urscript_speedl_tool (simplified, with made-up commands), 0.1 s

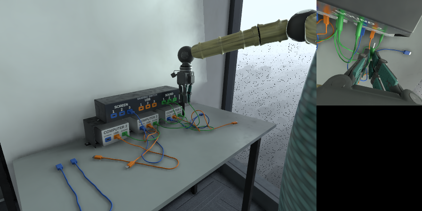R 139 279 996, 0 100 1, 76 0 65, 9. Camera 430, -1 30 95, 100 2 0

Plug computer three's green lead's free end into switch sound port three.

speedl(in_tool([0.022, 0.005, 0.011, 0.00, 0.00, 0.00]), a=5)
rq_move(255)
